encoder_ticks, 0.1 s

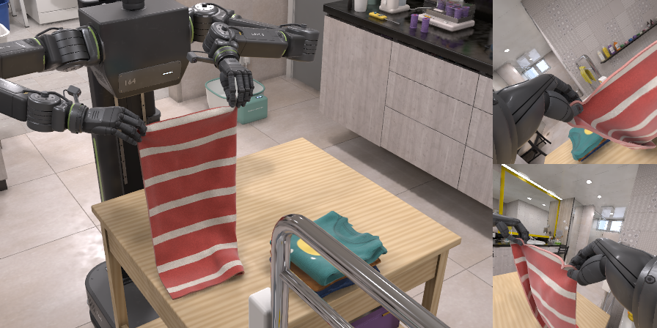R joints 122 75 -126 106 -4 26 129, 529 -217 1159, 14 75 -65, 77 33 55, 0, tips 13 36 103, 18 47 106, 4 49 105, -10 43 103, -24 45 92. L joints 84 37 -72 128 28 -81 80, 527 25 1161, 49 -23 -84, -85 11 -52, 0, tips 15 -37 102, 18 -48 105, 3 -48 105, -11 -43 102, -23 -46 92. Torso joints 746. Base. Camera 1674 -685 1776, -73 47 -50, 55 84 -1
3434,2900,619,3259,1998,2339,3521,0,13,36,103,18,47,106,4,49,105,-10,43,103,-24,45,92,3000,2467,1224,3499,2371,1124,2961,0,15,-37,102,18,-48,105,3,-48,105,-11,-43,102,-23,-46,92,746,0,0,2048

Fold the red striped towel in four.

3462,2899,603,3259,1989,2343,3540,0,15,52,96,17,36,101,4,45,103,-10,43,103,-23,45,92,3011,2467,1229,3497,2386,1120,2958,0,14,-50,96,17,-39,101,4,-43,103,-11,-43,102,-23,-45,92,767,0,0,2048
